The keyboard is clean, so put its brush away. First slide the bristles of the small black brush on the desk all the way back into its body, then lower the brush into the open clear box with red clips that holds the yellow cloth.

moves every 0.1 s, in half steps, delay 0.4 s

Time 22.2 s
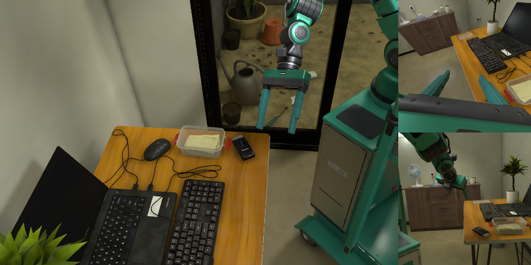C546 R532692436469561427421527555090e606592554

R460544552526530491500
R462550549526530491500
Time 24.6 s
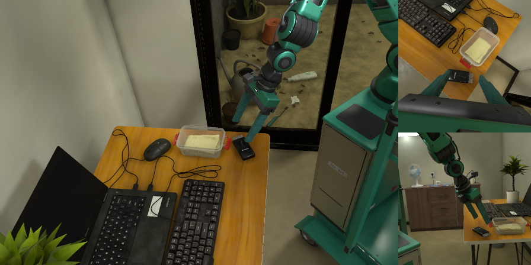C546 R511719464456589485467500594090e593586525

R496522498500500500460
R500514498500500500460
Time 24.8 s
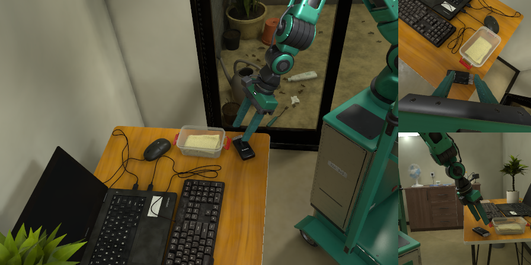C546 R510722463457589485467500594050e590588525

R502504498
R502502498500500500474
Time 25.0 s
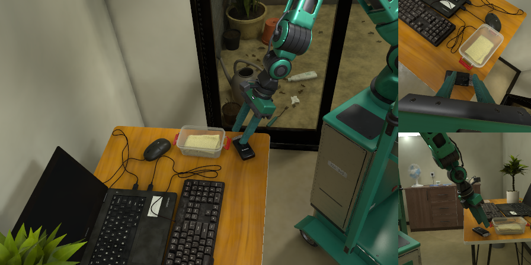C546 R508727463457589485467500594050e585592525

hold
R500498498
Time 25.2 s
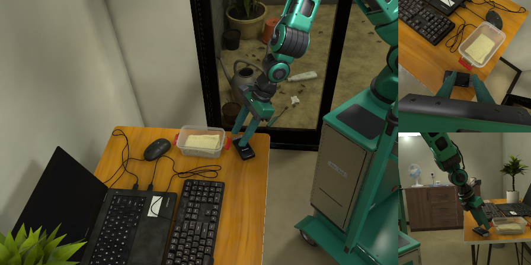C546 R508728463457589485467500594041e584593526

hold
hold
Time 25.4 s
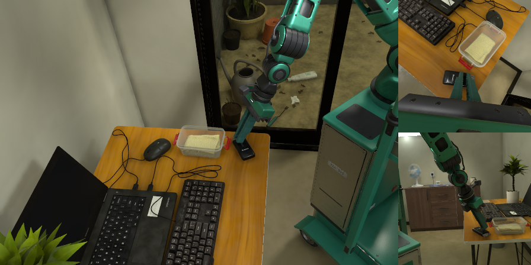C546 R508729463457589485467500594000e583593526

hold
R502502498
